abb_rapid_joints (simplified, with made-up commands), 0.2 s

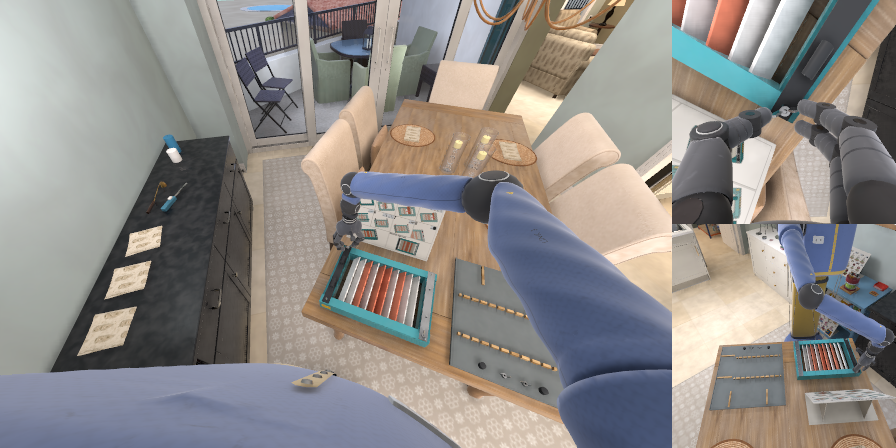R joints 76 -3 -110 69 -67 -6 46, 741 197 91, 0 -1 -100, -46 89 0, 32, tips 0 -28 176, 15 27 178, -15 26 178. Torso joints 928. Base. Camera 132 26 975, 61 23 -76, 35 -94 0
MoveAbsJ [76.2,-2.9,-110.4,68.6,-67.1,-6.2,45.5], v10, fine, tool0;
g_MoveTo 31.7;
Set_thumb [0.0,-27.8,176.5];
Set_index [15.2,26.8,177.7];
Set_middle [-15.2,25.9,177.7];
Set_torso [928.2];
Set_base [0.0,0.0,0.0];

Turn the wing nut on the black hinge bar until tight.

MoveAbsJ [76.0,-4.5,-110.3,65.9,-67.2,-5.5,44.8], v80, fine, tool0;
g_MoveTo 31.9;
Set_thumb [0.0,-27.7,176.5];
Set_index [15.2,26.6,177.7];
Set_middle [-15.2,26.3,177.8];
